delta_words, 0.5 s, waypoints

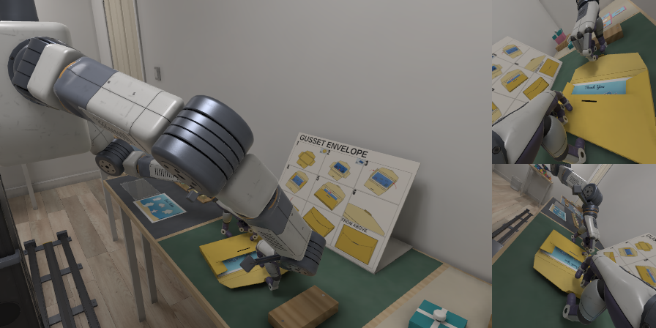R 36 522 659, -9 97 24, -30 -26 92, 18, tips 17 24 107, 17 71 108, 6 43 74, -10 40 66, -21 39 60. L -26 534 840, 10 99 -4, -92 11 38, 37, tips 15 -11 113, 15 -83 115, 6 -44 74, -10 -40 66, -21 -39 60. Base. Camera 547, -1 34 94, 100 2 0

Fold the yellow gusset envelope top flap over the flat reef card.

R left 3 down 12 away 4 tipaway 5 cw 6 tipleft 1 open 19t497488506i498512505m500500500r500500500l501500501 L down 1 tipaway 0 close 1t500499500i499500500m500500500r500500500l500500502 B500500500
